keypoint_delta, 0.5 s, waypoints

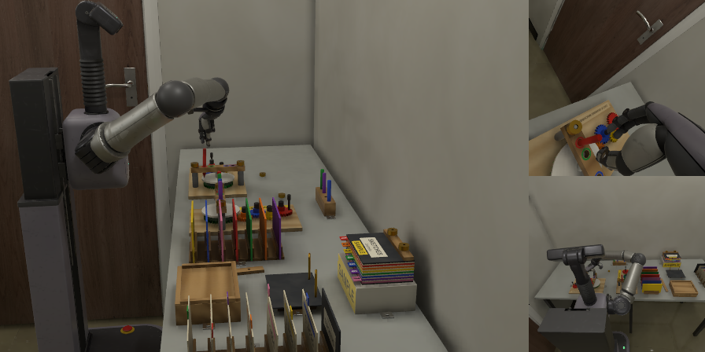R -185 493 1920, 0 100 0, -34 0 94, 26, tips 13 20 104, 20 57 106, 5 59 106, -8 35 51. Base. Camera 655, 0 30 95, 100 1 0

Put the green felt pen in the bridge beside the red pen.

R664507447471500495527500506t500501500i500501500m500501500r500499505
